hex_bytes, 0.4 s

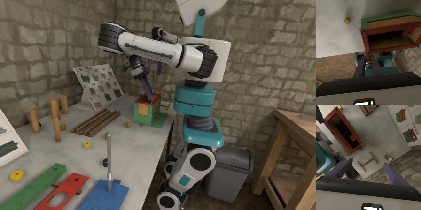R -14 159 1108, 0 100 0, -53 0 85, 122. L -12 253 815, 48 87 -12, 24 0 97, 21. Base. Camera 430, 4 34 94, 99 -10 0

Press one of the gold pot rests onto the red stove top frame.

8008008008008008000C88527FF891800800800FFF800800800
